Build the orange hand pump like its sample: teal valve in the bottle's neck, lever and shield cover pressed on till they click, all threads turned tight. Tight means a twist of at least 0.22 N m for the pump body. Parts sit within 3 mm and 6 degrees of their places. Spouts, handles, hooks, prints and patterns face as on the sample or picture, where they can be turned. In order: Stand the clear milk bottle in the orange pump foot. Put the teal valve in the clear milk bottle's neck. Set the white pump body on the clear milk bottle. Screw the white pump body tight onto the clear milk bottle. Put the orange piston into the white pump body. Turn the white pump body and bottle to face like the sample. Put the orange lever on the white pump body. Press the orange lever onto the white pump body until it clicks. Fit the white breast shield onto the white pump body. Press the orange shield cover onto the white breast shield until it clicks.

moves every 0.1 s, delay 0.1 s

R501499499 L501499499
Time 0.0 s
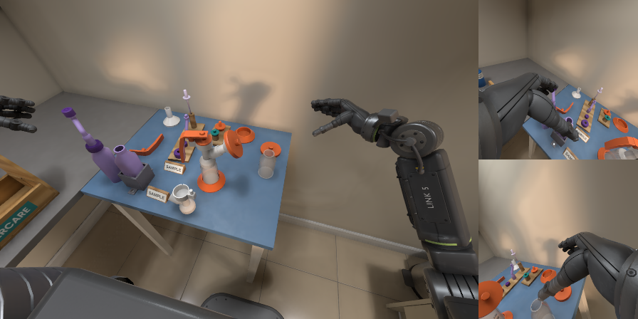C549 R549574353415546524516479597081t513490603i518589604m503590605r489590602l476588586e598602260 L402552325563560548563495423080t513510603i518411604m503411605r489410602l476412586e380560219

R501498499 L501498499
R501494499e500494500 L501494499e500494500
R500488499e500488500 L500487498e500488500
R500480498e500481500 L500480498e500481499
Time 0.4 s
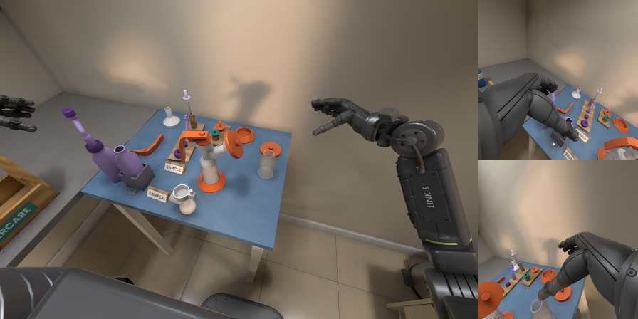C549 R549574353415546524516480597081t513490603i518589604m503590605r489590602l476588586e598602260 L402552325563561548563495423080t513510603i518411604m503411605r489410602l476412586e380560219

R500475498e500477501 L500474498e500477501
R501469498e501473502 L501469498e499473502
R501470499e500473502 L501470499e499473502
R501471499e500473501 L501471499e499473501
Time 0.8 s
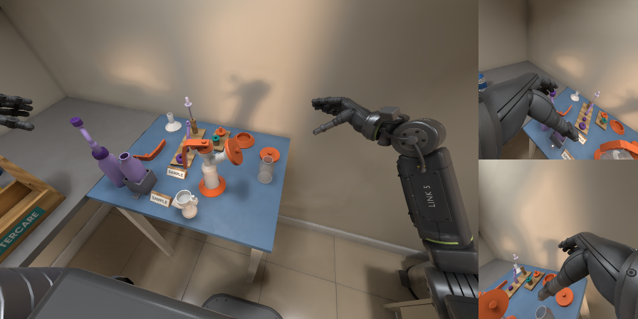C549 R549573353415546524516480597081t513490603i518589604m503590605r489590602l476588586e598602261 L402551325563561548563495423080t513510603i518411604m503411605r489410602l476412586e380559219

R500473499e500474500 L501473499e500474500
R500473499e500474500 L501473499e500474500
R500473498e500474500 L501473498e500474500
R501475498e500475499 L501475498e500475500
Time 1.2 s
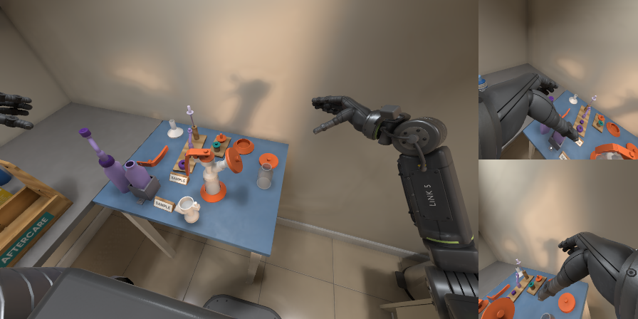C549 R549572353415546524516480597081t513490603i518589604m503590605r489590602l476588586e598601261 L402550325563561548563495423080t513510603i518411604m503411605r489410602l476412586e379559219

R501475498e500475499 L501474498e500475500
R501475499e500475500 L500474499e500475500
R501474499e500475500 L500473499e500474500
R501474499e500475500 L501474499e500475500
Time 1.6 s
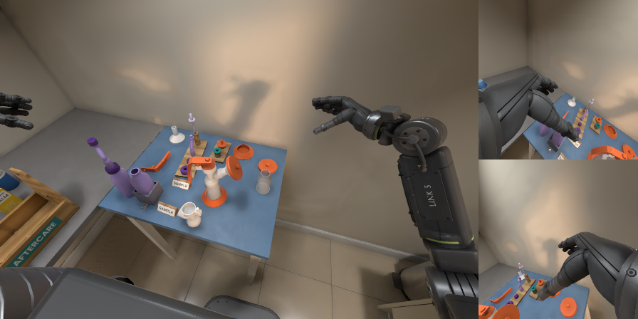C549 R549572353415546524516479597081t513490603i518589604m503590605r489590602l476588586e598603261 L402550325563561548563495423080t513510603i518411604m503411605r489410602l476412586e379560219

R500475499e500475500 L501475499e500475500
R500475498e500475500 L501475498e500475500
R501475498e500475500 L501475498e500475499
R501474498e500475500 L501474498e500475500
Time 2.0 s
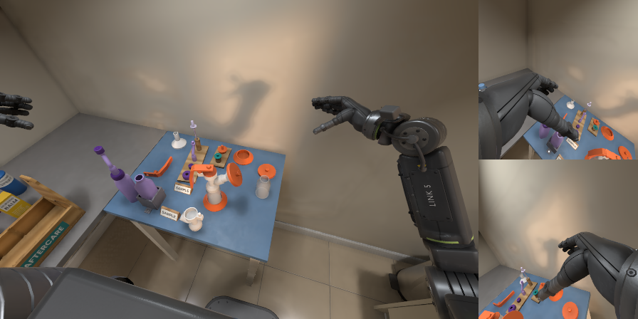C549 R549573353415546524516480597081t513490603i518589604m503590605r489590602l476588586e598603261 L402550325563561548563495423080t513510603i518411604m503411605r489410602l476412586e379560219

R501475499e500475500 L501475498e500475500
R500478499e499477499 L500478499e501476499
R500483499e498480497 L500483499e501480498
Le501487498
